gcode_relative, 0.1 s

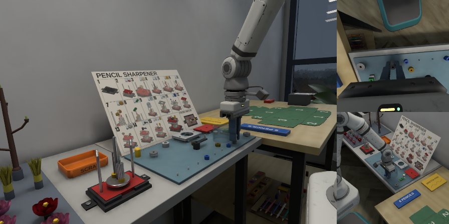R 375 -177 32, 0 0 -100, 18 98 0, 14. Camera 184 458 245, 57 -80 -19, -82 -58 -5

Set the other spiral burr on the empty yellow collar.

G91 G1 X1.2 Y1.6 Z11.0 A0.0 B0.0 C0.0 S0.0
